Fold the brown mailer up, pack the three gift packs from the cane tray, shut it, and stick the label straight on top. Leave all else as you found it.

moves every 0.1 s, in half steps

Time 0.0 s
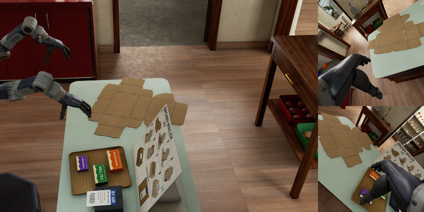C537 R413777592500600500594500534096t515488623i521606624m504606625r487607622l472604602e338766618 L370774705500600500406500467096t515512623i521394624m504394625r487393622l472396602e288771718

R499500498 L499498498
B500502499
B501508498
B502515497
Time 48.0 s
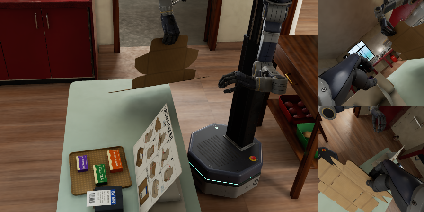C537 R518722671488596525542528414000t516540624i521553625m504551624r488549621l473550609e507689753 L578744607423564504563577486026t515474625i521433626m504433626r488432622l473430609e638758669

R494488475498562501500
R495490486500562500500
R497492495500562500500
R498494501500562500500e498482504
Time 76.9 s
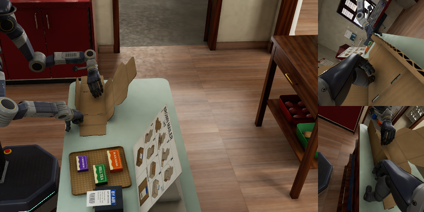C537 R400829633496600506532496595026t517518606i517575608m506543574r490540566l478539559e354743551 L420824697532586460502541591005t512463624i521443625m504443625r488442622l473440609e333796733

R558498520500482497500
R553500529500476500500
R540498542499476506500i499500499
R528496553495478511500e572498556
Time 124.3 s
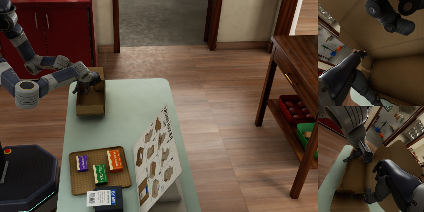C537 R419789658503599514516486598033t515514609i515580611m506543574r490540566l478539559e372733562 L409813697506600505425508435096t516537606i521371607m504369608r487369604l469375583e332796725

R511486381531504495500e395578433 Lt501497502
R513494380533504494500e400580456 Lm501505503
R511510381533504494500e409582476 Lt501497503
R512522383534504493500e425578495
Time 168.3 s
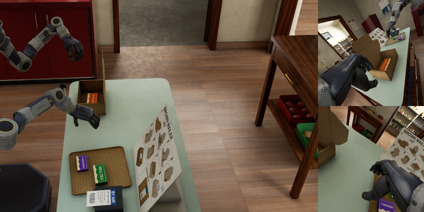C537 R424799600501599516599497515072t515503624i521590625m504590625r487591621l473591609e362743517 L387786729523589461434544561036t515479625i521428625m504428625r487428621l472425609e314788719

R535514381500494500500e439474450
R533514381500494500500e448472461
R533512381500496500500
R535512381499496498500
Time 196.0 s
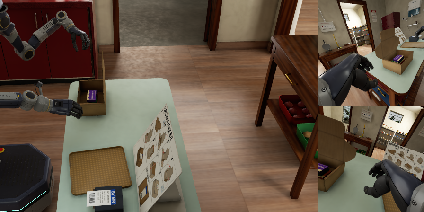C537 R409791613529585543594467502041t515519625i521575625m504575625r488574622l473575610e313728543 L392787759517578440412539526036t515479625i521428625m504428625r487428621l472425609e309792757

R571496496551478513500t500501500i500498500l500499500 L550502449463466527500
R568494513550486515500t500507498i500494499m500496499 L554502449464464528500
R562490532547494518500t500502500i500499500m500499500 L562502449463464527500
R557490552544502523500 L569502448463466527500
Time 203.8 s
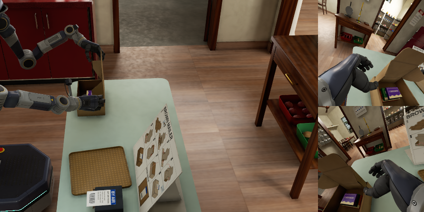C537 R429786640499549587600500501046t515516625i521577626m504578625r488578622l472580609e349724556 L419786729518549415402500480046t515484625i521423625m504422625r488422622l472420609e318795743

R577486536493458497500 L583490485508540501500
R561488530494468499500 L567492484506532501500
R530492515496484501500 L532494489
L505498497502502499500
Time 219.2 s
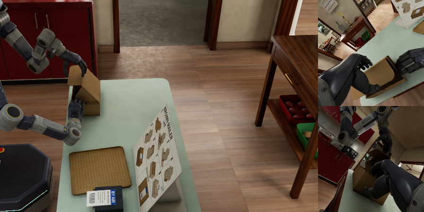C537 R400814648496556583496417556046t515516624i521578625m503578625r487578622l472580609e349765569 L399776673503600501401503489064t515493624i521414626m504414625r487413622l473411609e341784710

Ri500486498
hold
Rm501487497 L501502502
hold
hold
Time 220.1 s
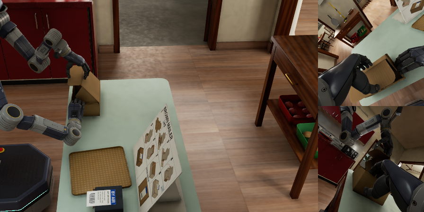C537 R400814648496556583496417556046t515516624i521577625m504577625r487578622l472580609e349765569 L403780673489599499401489489064t515493624i521414626m504414625r487413622l473411609e344781709

R497514502i500486497 L512544503499502496500
Ri500486498 L500546503503500473500
R496514501494502502500 L497548502503500463500t499498501
R497512500m500489498 L500546500502500472500t499497501
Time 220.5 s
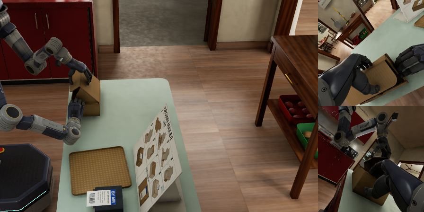C537 R400813648497556582497417556044t515516624i521575625m504576625r487578622l472580609e348765568 L404790673502600500401502490067t516496624i521414626m504414625r487413622l473411609e335789713

Ri500488498 L504542502501500484500t499496501
Ri500489498m500490498 L503540500501500487500t499497500r500502500l500502500
R497514500i500490499m500491498 L498540501502500486500t500491500i499504500m500502500r500506500l500506500
L491536501502500486500t500491500r500505500
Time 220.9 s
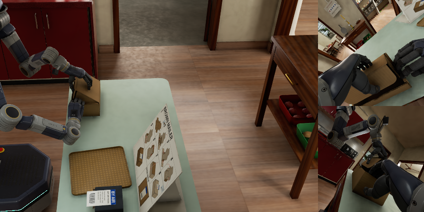C537 R400813648497557582498418557043t515516624i521575625m504575625r487578622l472580609e348765568 L405798673514599502402514490067t515496624i521414625m504413625r487416622l473414609e326794716

Ri500491499m501492498 L483534500500500490500i500503500
Ri500491499 L476522500498500504500m500503500
Ri500492499m500493498 L471506501498500518500t500494500
Rm500493498 L470502499499500523500i500503500m500506500
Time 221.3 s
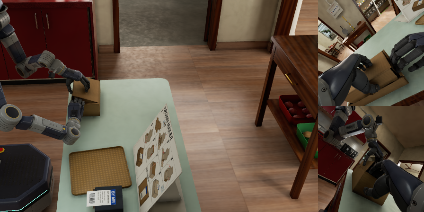C537 R400813648497557582498418557044t515516624i521575625m504576625r487578622l472580609e348765568 L401801673514599501401514490063t515491625i521414625m504411625r487418622l473417609e322796717

Ri500492499 L468506496500500520500t500494500i500504500m500505500r500497500
Ri500492499m500493498 L469514498500500510500t500504500i500499500m500502500r500495500l499494500
R497512502i500493499 L472524498500500500500m500502500
Rm500493498 L480528500500500493500i500497500l500496500
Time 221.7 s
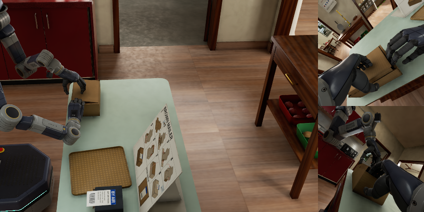C537 R400813648497557582498418557044t515516624i521576625m504576625r487578622l472580609e348765568 L395804672508600501401508490063t515491625i521414625m504411625r487414622l472412609e320797717

L487528499500500490500m500504500
Ri499494499m500494498 L492526499501500492500i499500500m500505500
L494520499i500501500
L496512501m500505500
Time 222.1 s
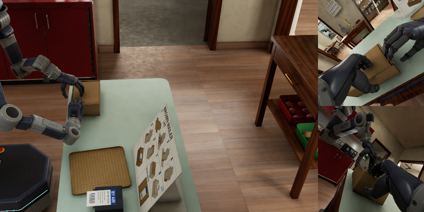C537 R400813648497557582498418557045t515516624i520576625m504576625r487578622l472580609e348765568 L394808672515599502402515490064t515493625i521413625m504412625r487414622l473411609e313799719

Rm500494499
Ri500494500
Rm500494499
R498506501t500504500i501497500m500497500r500495499l500495500 L497504502t500497500i500504500m500506500r500504500l500505500
R497482500494502499500i501499500m500499500r500494499l500494500 L497482502t500489500i500512500m500513500r500512500l500513500
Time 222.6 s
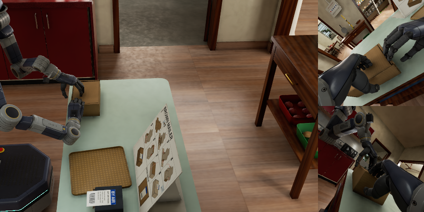C537 R400813648497557582498418557045t515517624i521577625m504577625r487577622l472579609e348765568 L394808672515599502402515490063t515492625i521415625m504413625r487414622l473413609e313799719

R498456497496504498500t500507500i500496500m500498500r500495500e491466470 L496456505498500501500t500489500i500512500m500512500r500512500l500512500
R499436478500508493500t500508499i500495500m500498500r500496500l500497500e478462459 L494442522498504497500t500490500i500505500r500505500l500505500
R500434456500514486500t500508499i500494500m500497500r500497500l500497500 L489448543498510494500t500497500i500504500m500505500r500504500l500502500
R503436432501522477500t500500501i500497500r500497500l500496500 L484458570497516490500t500497500r500502500
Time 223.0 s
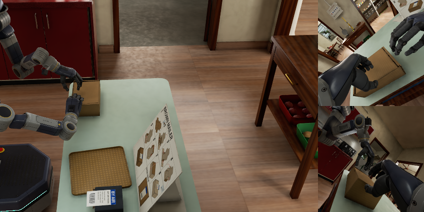C537 R401802642506559581497419559031t515526624i521571625m504574625r487571621l472573609e342757559 L393798677517599500402517493040t515481625i521425625m504425625r487425622l473424609e314799720

R504436413503530470500t500500501i500496500m500496500r500497500 L483466593496520488500t500495499i500505499m500502500
R504438403504532468500m500496500 L481470607495522486500t500498500i500501500
R505446408502530469500m500496500 L480470610496524484500
R505468445502520482500t500508498i500496499m500499500 L482470612497524482500
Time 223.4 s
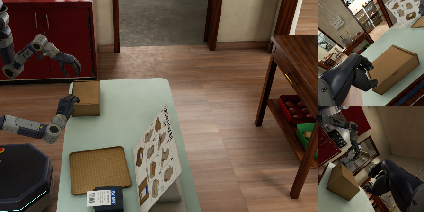C537 R404788622538552577492419558027t515526625i521567625m504569625r487568621l472570609e322755549 L389790699527596493404527509035t515478625i521428625m504427625r487427622l473425609e298802724

R503490483t501517495i500492498m500497499 L482472612498524484500
Rt500499500i500501500m500499500 L483472613497526485500
L482472612496526484500
Rm500500501 L480472610496526484500
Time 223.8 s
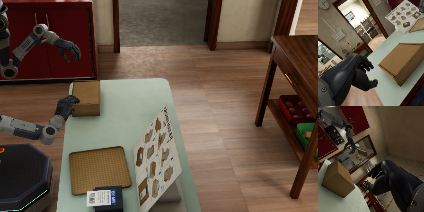C537 R405787619541550576492419558021t515530623i521566625m504568625r487568621l472570609e321755549 L386784724537592485412539526035t515478625i521428625m504427625r487427622l473425609e295802723

L482472602497524485500
L488482563497516490500
L494494519
hold
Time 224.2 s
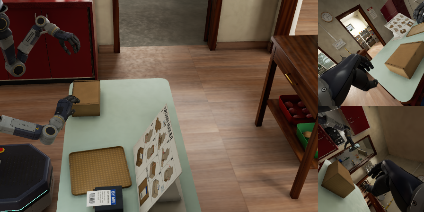C537 R405787620541550576492419558026t515527624i521567625m504567625r487568621l472570609e321755549 L383780738542588479419547535035t515478625i521428625m504427625r487427622l473425609e302802727

hold
hold
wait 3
L497500500
hold
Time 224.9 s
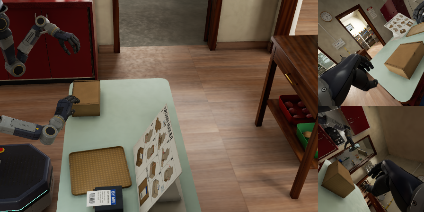C537 R405787619541550576492419558026t515527624i521567625m504567625r487568621l472570609e321755549 L383780737542588479419547535035t515478625i521428625m504427625r487427622l473425609e301802727

hold
hold
B501498498
B504492492
B509483483
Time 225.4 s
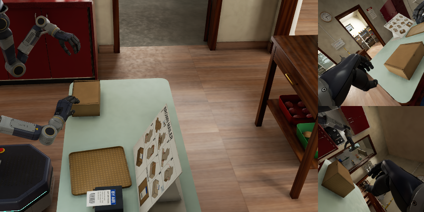C537 R405787618542551575492419558026t515527624i521567625m504567625r487568621l472570609e320755547 L384780736542588478419547536035t515478625i521428625m504427625r487427622l473425609e303802725

B514474474
B518466467
B522459460
B524453453
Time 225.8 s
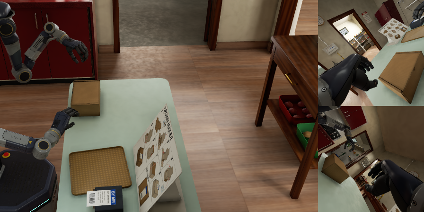C537 R409787591549551571498419559026t515527624i521567625m504567625r487568621l472570609e317755530 L400780711539588474423547544035t515478625i521428625m504427625r487427622l473425609e318802709

B526449448
B528445445
B529442443
B529441442
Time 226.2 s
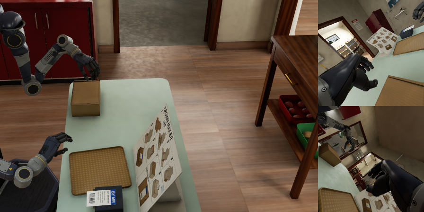C537 R408787547560551562508419558026t515527624i521567625m504567625r487568621l472570609e308755503 L420780666534588468432547556035t515478625i521428625m504427625r487427622l473425609e339802678

B529442442
B528443444
B527447447
B525452452
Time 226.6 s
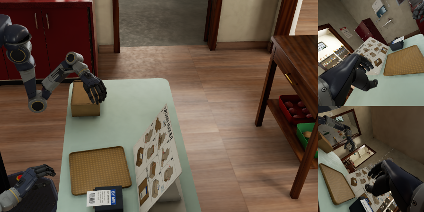C537 R400787502570550550518419556026t515527624i521567625m504567625r487568621l472570609e293755476 L433780617528589463443546567035t515478625i521428625m504427625r487427622l473425609e354802644

B522457458
B519464464
B515472471
B511480480
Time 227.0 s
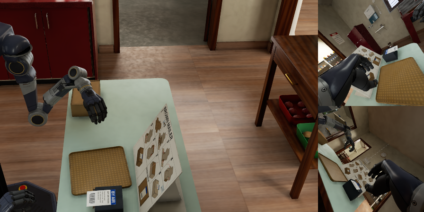C537 R390787473576550542524419553026t515527624i521567625m504567625r487568621l472570609e281755460 L436780584524589460451546574035t515478625i521428625m504427625r487427622l473425609e361802620

B506489489
hold
hold
hold
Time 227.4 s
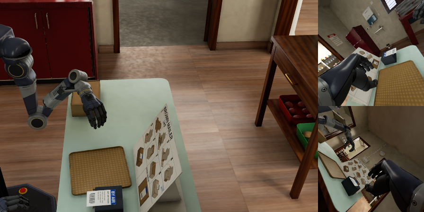C537 R389787470576550540525419553026t515527624i521567625m504567625r487568621l472570609e279755458 L436780579523588459452547574035t515478625i521428625m504427625r487427622l473425609e362802616

hold
hold
R534512530507520500500
R570522563514540500500
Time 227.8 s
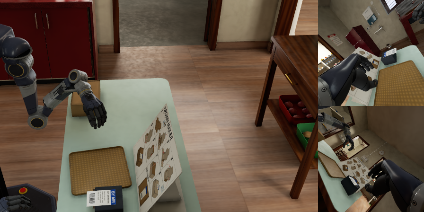C537 R392789472579550537529418549026t515527624i521567625m504567625r487568621l472570609e279758459 L436780579523589459452546574035t515478625i521428625m504427625r487427622l473425609e362802616

R581524575516548498500 L499500506
R578522572517550500500
R578524572517548500500
R579526569514546500500
